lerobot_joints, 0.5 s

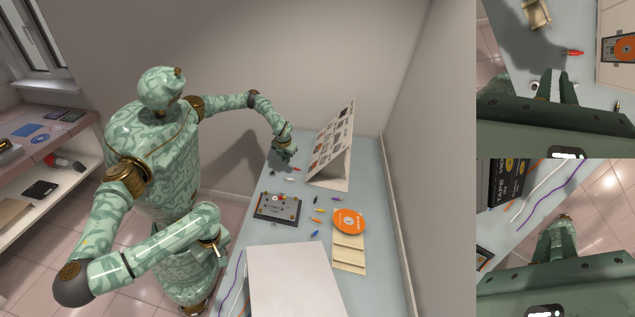R joints 110 73 -98 129 -121 108 51, 388 -309 134, 0 1 -100, -50 -86 0, 18. L joints 90 51 -85 106 110 -119 -18, 509 293 78, 10 23 -97, 92 -39 0, 15. Torso joints 270. Base. Camera 617 -654 857, -27 73 -63, 95 31 -5
{"right_j1.pos": 110.4, "right_j2.pos": 73.1, "right_j3.pos": -98.4, "right_j4.pos": 128.9, "right_j5.pos": -121.2, "right_j6.pos": 108.0, "right_j7.pos": 51.2, "right_grip.pos": 17, "left_j1.pos": 89.5, "left_j2.pos": 51.0, "left_j3.pos": -84.8, "left_j4.pos": 106.5, "left_j5.pos": 110.5, "left_j6.pos": -118.7, "left_j7.pos": -18.2, "left_grip.pos": 14, "t1.pos": 270.4, "forward.pos": 0.0, "left.pos": 0.0, "turn_left.pos": 0.0}

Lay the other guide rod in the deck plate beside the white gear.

{"right_j1.pos": 110.4, "right_j2.pos": 73.0, "right_j3.pos": -98.4, "right_j4.pos": 128.9, "right_j5.pos": -121.2, "right_j6.pos": 108.0, "right_j7.pos": 51.3, "right_grip.pos": 17, "left_j1.pos": 91.1, "left_j2.pos": 57.6, "left_j3.pos": -88.9, "left_j4.pos": 96.1, "left_j5.pos": 111.7, "left_j6.pos": -121.7, "left_j7.pos": -4.0, "left_grip.pos": 14, "t1.pos": 270.4, "forward.pos": -0.1, "left.pos": -0.1, "turn_left.pos": 0.0}
